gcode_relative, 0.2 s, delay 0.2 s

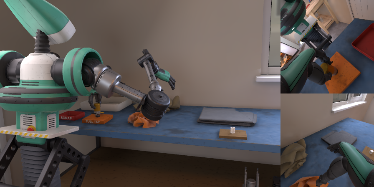R 525 -375 210, 50 28 -82, 50 -87 1, 96, tips 15 -12 123, 21 106 124, 4 106 125, -13 107 122, -28 104 102. L 471 12 91, 0 -3 -100, 98 -20 1, 24, tips 10 -27 124, 25 -61 124, 7 -71 125, -10 -41 57, -21 -41 52. Base. Camera -859 -788 429, 92 36 -18, 36 -93 -4

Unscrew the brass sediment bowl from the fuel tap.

T2 G91 G1 X-0.1 Y0.4 Z0.3 A0.2 B0.7 C12.4 S9.9
